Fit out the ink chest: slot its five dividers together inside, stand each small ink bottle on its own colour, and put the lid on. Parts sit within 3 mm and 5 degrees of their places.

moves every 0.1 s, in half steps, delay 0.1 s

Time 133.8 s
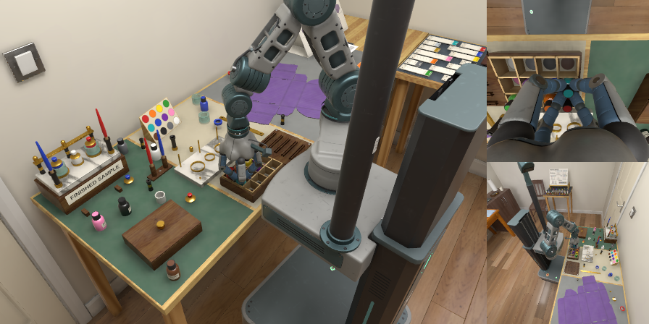C542 R490695453500600500401500488015t500483657i518500656m500517657r484500657e532571462

R500502500t500499500i501500500m500501500r499500500
Rt500497500i503500500m500503500r497500500
Rt500496500i504500500m500504500r496500500
hold
Ri501500500r497500500
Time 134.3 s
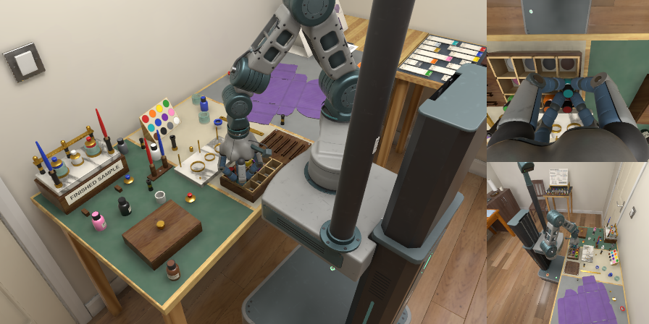C542 R490695453500600500401500488023t500479657i522500657m500521657r480500657e531572462

R500498500t500499500i501500500m500502500
R500484500t500499500r498500500
R500468502
R499450508
R494438518
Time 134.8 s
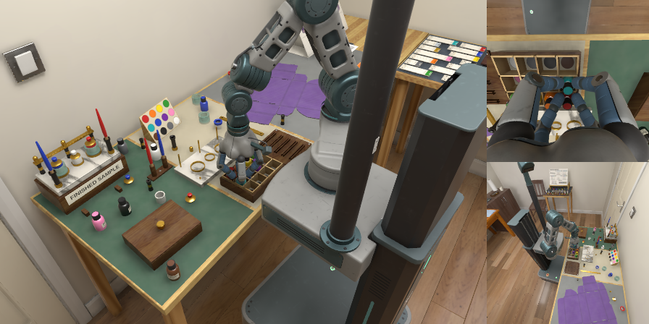C542 R490692453500600500401500488027t500477657i523500657m500523657r477500657e534570462

R484440543
R475452570t500498500i502500500m500502500r498500500
R469470591
R466482601t500498501i502500501
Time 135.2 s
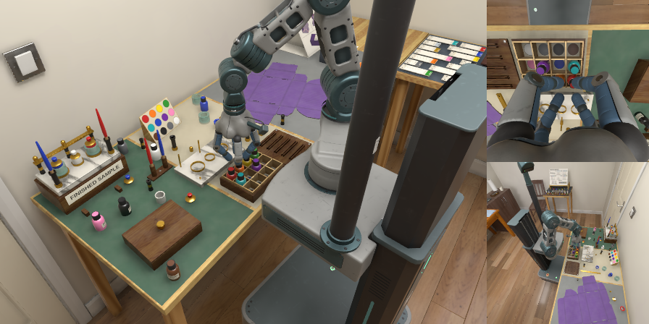C542 R487680461499600499401499488028t500477657i523500657m500524657r477500657e541567467

R465492605502500498500
R465498605
R463500605e470522537
R463500605
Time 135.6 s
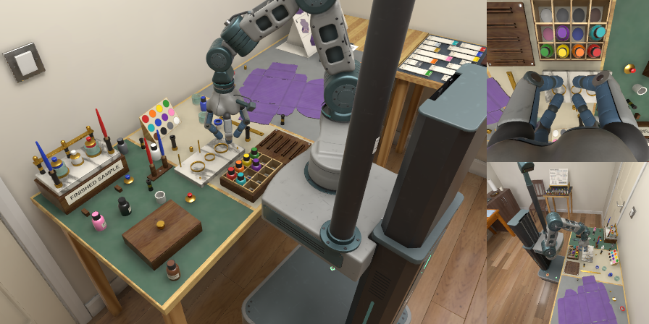C542 R480677484501600500401501488031t500475658i525500658m500525657r475500657e536569473

R465502605
R463502605
R463500605
R465500605
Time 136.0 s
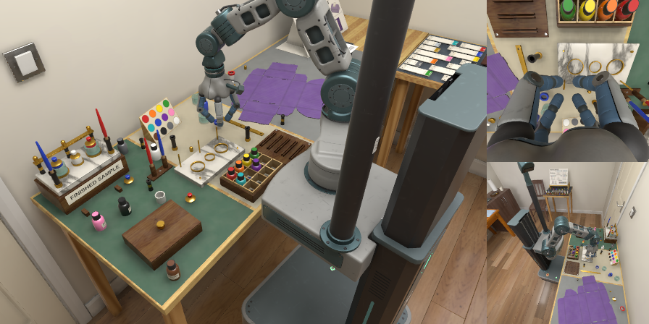C542 R472677506501600500401501488031t500475658i525500658m500525657r475500657e528575482

R463500605
R463500605
R463500605
R463502605
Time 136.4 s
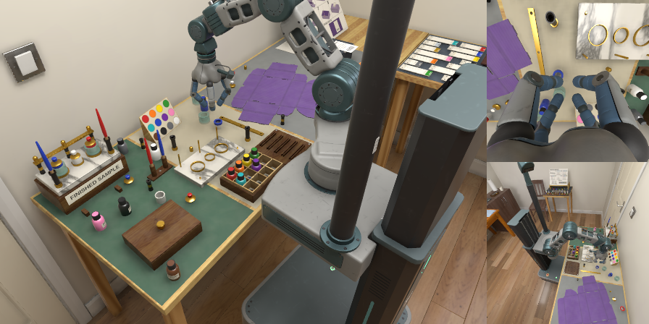C542 R464677529501600500401501488031t500475658i525500658m500525657r475500657e519582494

R463508605e456560554
R465514603
R468526593
R470536577
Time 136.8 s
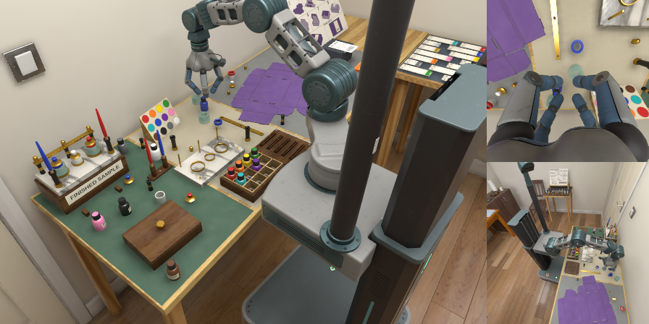C542 R457679552501600500401501488031t500475658i525500658m500525657r475500657e508595506

R479542550
R489540527502500502500
R495530510
R498518504
